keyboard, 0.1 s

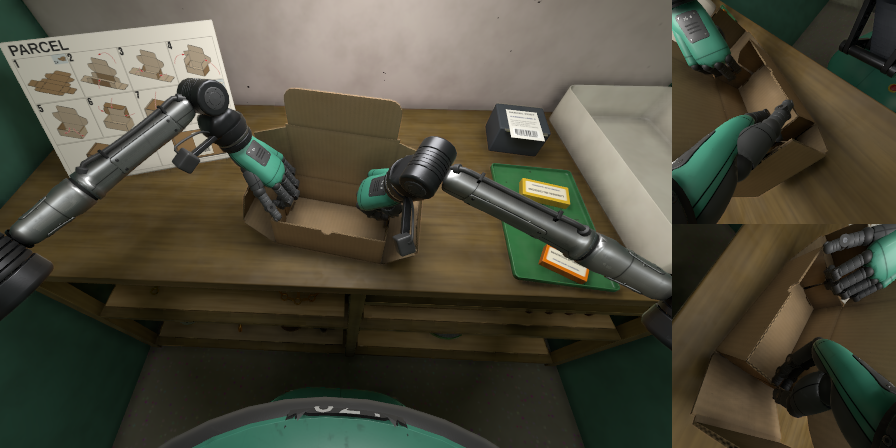R 102 479 368, 41 86 30, -89 29 36, 0, tips 14 37 124, 24 51 124, 6 52 125, -10 43 56, -22 42 51. L -157 467 398, -27 95 12, -94 -29 20, 0, tips 65 -96 79, 23 -79 104, 5 -85 111, -13 -79 106, -32 -69 91. Base. Head 3 50. Camera 541, 0 81 58, 100 0 0

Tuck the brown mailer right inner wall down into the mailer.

L> d1 f1 w1
